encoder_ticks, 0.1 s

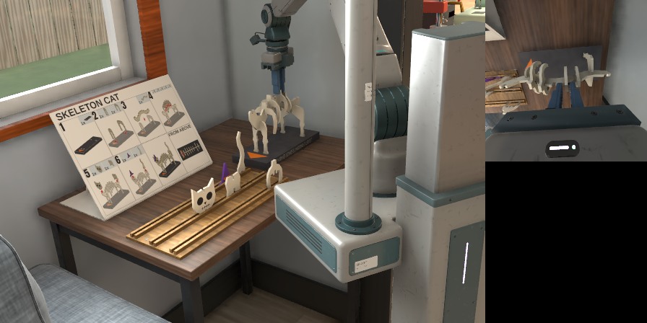R joints 8 35 9 86 -6 59 -29, 629 -17 955, 1 0 -100, 51 -86 0, 14. Torso joints 488. Base. Camera -898 685 1430, 86 -32 -39, -37 -93 -7
2137,2449,2149,3030,1983,2714,1723,14,488,0,0,2048

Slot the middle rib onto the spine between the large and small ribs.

2144,2418,2165,3043,1979,2734,1677,28,488,0,0,2048
